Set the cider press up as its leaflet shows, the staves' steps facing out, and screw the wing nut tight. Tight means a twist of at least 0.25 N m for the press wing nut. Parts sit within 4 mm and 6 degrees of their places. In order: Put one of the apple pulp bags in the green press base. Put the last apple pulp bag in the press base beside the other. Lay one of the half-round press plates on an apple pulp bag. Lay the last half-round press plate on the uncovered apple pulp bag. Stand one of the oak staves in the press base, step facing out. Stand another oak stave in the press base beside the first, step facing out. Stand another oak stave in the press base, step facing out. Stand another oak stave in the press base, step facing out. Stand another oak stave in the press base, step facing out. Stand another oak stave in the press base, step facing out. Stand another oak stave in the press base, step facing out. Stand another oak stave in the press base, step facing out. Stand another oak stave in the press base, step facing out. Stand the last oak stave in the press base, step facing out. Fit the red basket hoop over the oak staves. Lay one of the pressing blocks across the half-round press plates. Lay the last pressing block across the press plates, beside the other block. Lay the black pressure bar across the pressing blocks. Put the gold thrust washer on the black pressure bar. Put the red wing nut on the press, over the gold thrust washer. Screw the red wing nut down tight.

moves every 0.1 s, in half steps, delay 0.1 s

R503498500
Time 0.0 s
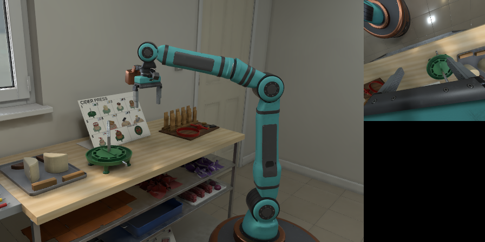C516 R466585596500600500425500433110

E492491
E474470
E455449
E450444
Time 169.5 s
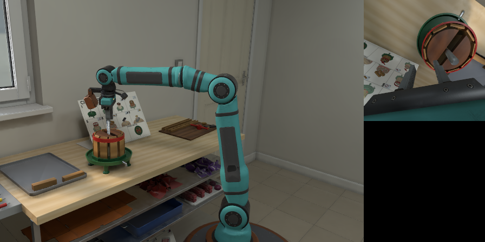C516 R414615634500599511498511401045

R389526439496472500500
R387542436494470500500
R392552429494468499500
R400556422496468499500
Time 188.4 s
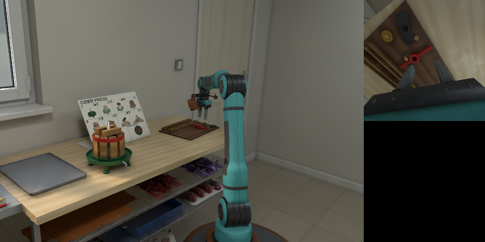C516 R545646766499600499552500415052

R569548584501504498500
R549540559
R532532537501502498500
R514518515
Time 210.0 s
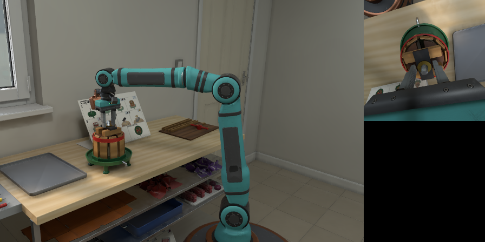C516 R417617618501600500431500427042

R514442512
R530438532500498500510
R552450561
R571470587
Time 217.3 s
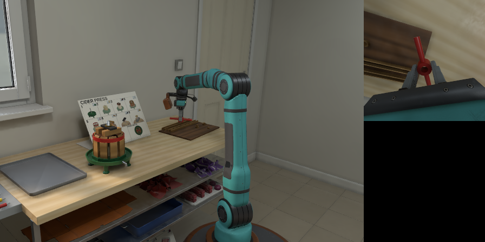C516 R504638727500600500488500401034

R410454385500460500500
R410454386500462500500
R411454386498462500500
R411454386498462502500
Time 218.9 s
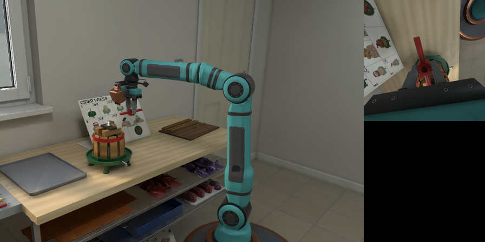C516 R438607645500600500577500436034

R411468386498462501500
R418480394498464501500
R428494408498470501500
R451510436498478501500
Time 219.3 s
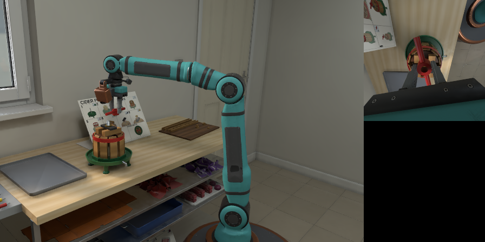C516 R423603625500600500590500456034

R472518463500486500500
R489516485
hold
hold
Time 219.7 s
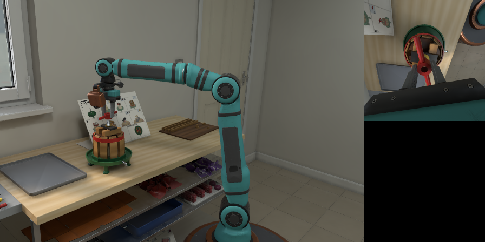C516 R417606618500600500593500464034

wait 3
R504496500
R505496502
hold
hold
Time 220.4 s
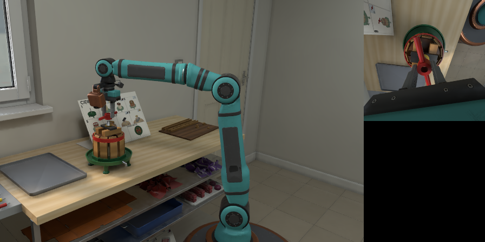C516 R417606618500600500593500464034

hold
R502502499
R502510499
R502516499
R503516501
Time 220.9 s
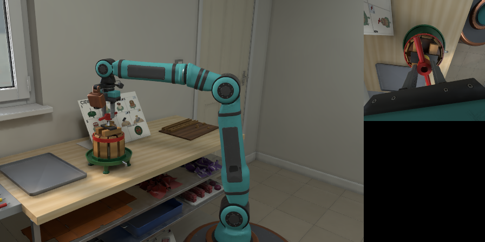C516 R417607618500600500593500463034

R503514501
R503512501498502501500
R502506499498516501500
R502500499500534500500
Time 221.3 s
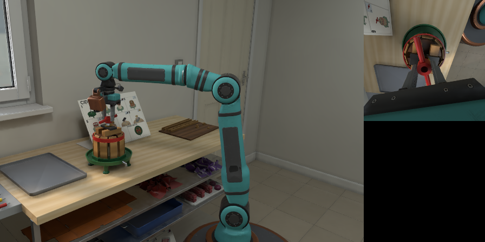C516 R417611618500600500593500463034

R504500498500562500500
R502500499500586500500
R503500501500606500500
R503500500500616500500
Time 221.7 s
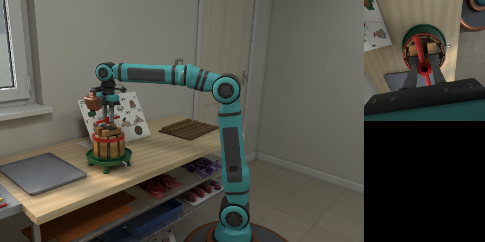C516 R417611618500600500575500434034

R503500500500622500500
R503500499500622500500
R502500499500616500500
R502500500500604500500
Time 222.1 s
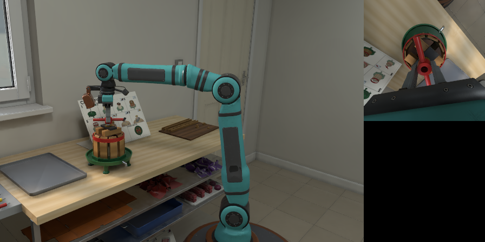C516 R417611618500600500509500400034

R502500500500580500500
R502500499500554500500
R503500501500528500500
R503500501500512500500
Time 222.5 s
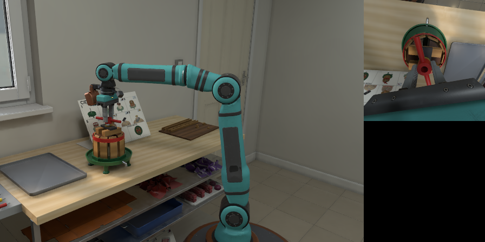C516 R417611618500600500456500410034

hold
hold
hold
R503500501500500500512
hold
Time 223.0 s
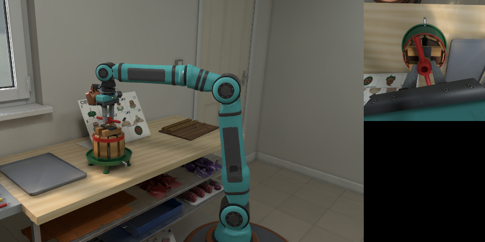C516 R417611618500600500452500413034

hold
hold
R503488498
R503472498
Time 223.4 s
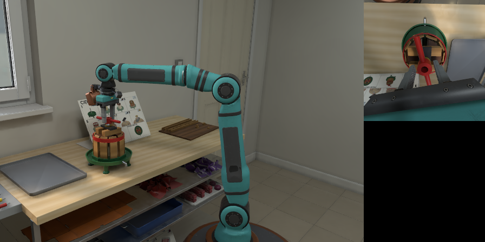C516 R417612618500600500451500413046

R503460496
R499456494
R491466480500500500460
R480480461500500500460
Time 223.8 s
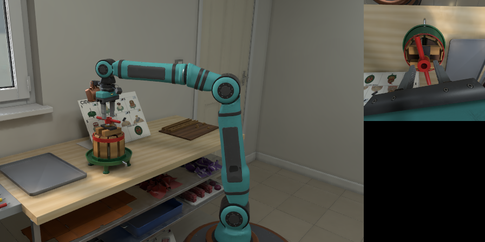C516 R417606618500600500452500413046

R475498450500498500460
R472516458500494500500
R472528481500490500500
R472534508500486500500
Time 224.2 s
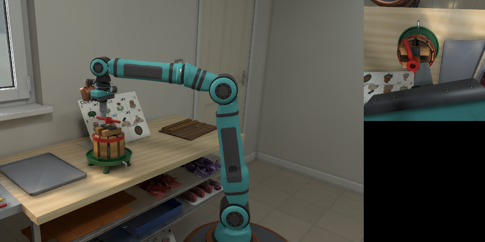C516 R412605610500600500453500412000

R475526535500478500500
R481514562500468500500
R497504578498462501500
R522500581498460501500
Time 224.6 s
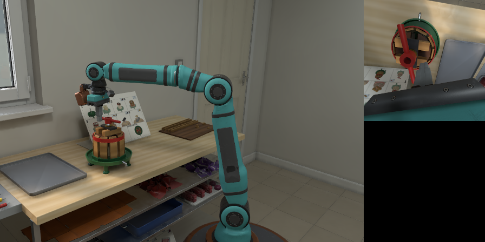C516 R407610615500600500465500406000

R550498568501458502500
R573498549502458501500
R584496519502458502500
R585498488500458500500
